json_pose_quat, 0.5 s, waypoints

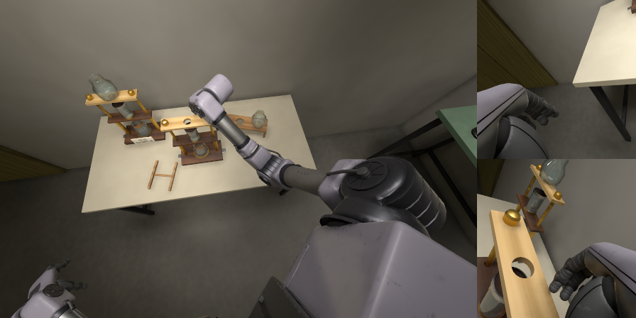R 591 -323 339, 2 0 -100, 100 -3 2, 59, tips 14 4 124, 23 78 126, 5 78 125, -14 78 122, -35 79 110. L 592 425 195, 0 0 -100, -100 0 0, 96, tips 15 12 123, 26 -105 124, 5 -106 125, -16 -106 122, -40 -102 103. Base. Camera 194 -47 932, 23 -32 -92, -81 -59 0
{"right": {"position": [0.591, -0.323, 0.339], "rotation": [0.009, 0.719, 0.695, 0.007], "gripper": 0.059, "thumb": [0.014, 0.004, 0.124], "index": [0.023, 0.078, 0.126], "middle": [0.005, 0.078, 0.125], "ring": [-0.014, 0.078, 0.122], "little": [-0.035, 0.079, 0.110]}, "left": {"position": [0.592, 0.425, 0.195], "rotation": [0.000, -0.707, 0.707, 0.000], "gripper": 0.096, "thumb": [0.015, 0.012, 0.123], "index": [0.026, -0.105, 0.124], "middle": [0.005, -0.106, 0.125], "ring": [-0.016, -0.106, 0.122], "little": [-0.040, -0.102, 0.103]}, "base": [0.000, 0.000, 0.000]}

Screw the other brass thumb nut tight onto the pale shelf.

{"right": {"position": [0.629, -0.335, 0.339], "rotation": [0.010, 0.709, 0.705, 0.011], "gripper": 0.043, "thumb": [0.019, 0.020, 0.124], "index": [0.024, 0.079, 0.126], "little": [-0.035, 0.079, 0.109]}, "left": {"position": [0.593, 0.425, 0.196]}}
